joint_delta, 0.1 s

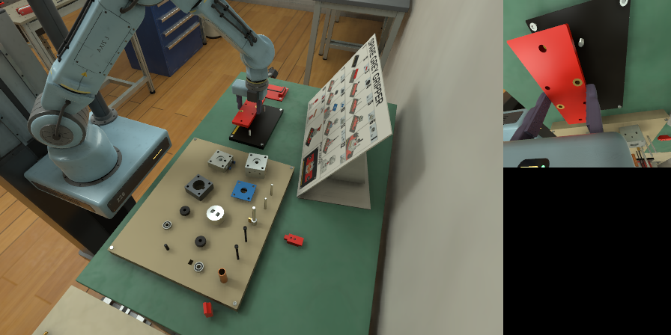R joints -38 40 7 100 -20 48 127, 445 361 35, 0 0 -100, 100 0 0, 55. Torso joints 522. Base. Camera 712 -303 602, -26 58 -77, 92 38 -2

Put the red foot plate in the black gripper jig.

R521518498472497511472490 B500500500
